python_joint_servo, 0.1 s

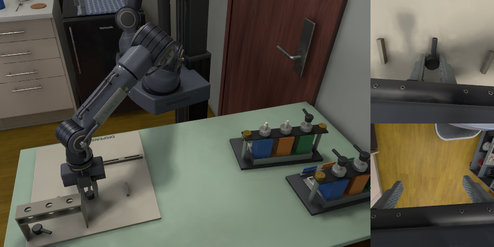R joints 20 -22 18 115 -13 85 -2, 252 -279 304, 0 0 -100, 0 100 0, 110. L joints 49 44 22 73 -38 59 63, 470 532 30, 0 1 -100, -98 18 0, 24. Torso joints 533. Base. Camera 510 1196 775, -37 -69 -62, -88 47 1
right.servo_j([0.354, -0.389, 0.316, 2.005, -0.231, 1.489, -0.041])
right.gripper.move(0.110)
left.servo_j([0.863, 0.760, 0.388, 1.266, -0.659, 1.034, 1.098])
left.gripper.move(0.024)
torso.move(0.533)
base.move(0.000, 0.000, 0.000)

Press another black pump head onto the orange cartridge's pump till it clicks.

right.servo_j([0.354, -0.391, 0.316, 2.006, -0.231, 1.489, -0.042])
left.servo_j([0.903, 0.679, 0.397, 1.336, -0.632, 1.036, 1.070])
left.gripper.move(0.000)
